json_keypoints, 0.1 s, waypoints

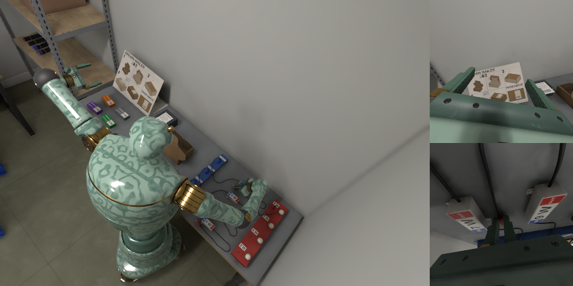R 457 -371 18, 7 57 -82, -99 12 0, 11. L 391 631 404, 95 -29 -7, -30 -86 -41, 110. Base. Camera -329 -389 1394, 58 18 -80, 49 -85 17
{"right": {"points": [449.0, -439.2, 116.5, 472.8, -372.6, 18.3, 441.9, -368.9, 18.3]}, "left": {"points": [277.0, 666.5, 412.0, 372.2, 575.2, 377.0, 410.6, 687.5, 430.1]}, "base": [0.0, 0.0, 0.000]}

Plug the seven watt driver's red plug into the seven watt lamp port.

{"right": {"points": [449.0, -422.4, 176.3, 467.5, -371.5, 68.7, 447.3, -370.0, 67.9]}, "left": {"points": [276.6, 666.1, 412.4, 372.0, 575.1, 377.1, 410.2, 687.2, 430.7]}, "base": [-0.2, 0.2, 0.000]}
